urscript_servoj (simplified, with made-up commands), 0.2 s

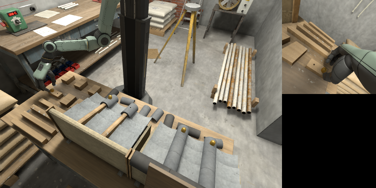R joints 25 13 87 19 -68 -33, 629 -168 76, 0 0 -100, 99 10 0, 38, tips 19 27 148, 31 85 150, 9 85 150, -13 48 79. Torso joints 715. Base. Camera 905 739 788, -59 -37 -72, -56 83 3
servoj([0.4347, 0.2314, 1.5174, 0.3348, -1.1927, -0.5733])
rq_move(170)
set_thumb([0.019, 0.027, 0.148])
set_index([0.031, 0.085, 0.150])
set_middle([0.009, 0.085, 0.150])
set_ring([-0.013, 0.048, 0.079])
set_torso([0.715])
set_base([0.000, 0.000, 0.0000])

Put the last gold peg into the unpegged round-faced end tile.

servoj([0.4328, 0.2287, 1.4798, 0.3392, -1.1538, -0.5855])
rq_move(191)
set_thumb([0.019, 0.032, 0.148])
set_index([0.031, 0.079, 0.150])
set_middle([0.009, 0.081, 0.150])
set_ring([-0.013, 0.049, 0.079])
set_base([0.000, 0.000, -0.0001])
